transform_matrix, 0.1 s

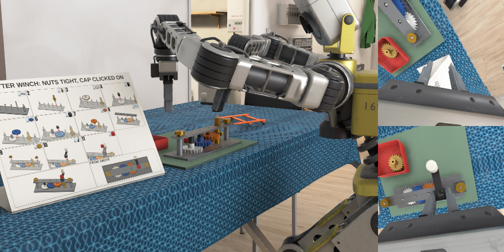R 410 -47 138, 35 -8 -94, -23 -97 -1, 23. L 441 256 179, 0 0 -100, -48 88 0, 41. Base. Camera -129 1415 367, 40 -90 -19, -92 -40 0
right matrix: 0.909 -0.231 0.346 0.410 -0.219 -0.973 -0.076 -0.047 0.354 -0.007 -0.935 0.138; gripper: 0.023
left matrix: -0.879 -0.477 -0.002 0.441 -0.477 0.879 -0.003 0.256 0.003 -0.001 -1.000 0.179; gripper: 0.041
base: 0.000 0.000 0.000

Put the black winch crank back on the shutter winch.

right matrix: 0.906 -0.240 0.350 0.410 -0.224 -0.971 -0.086 -0.046 0.360 0.000 -0.933 0.133; gripper: 0.000
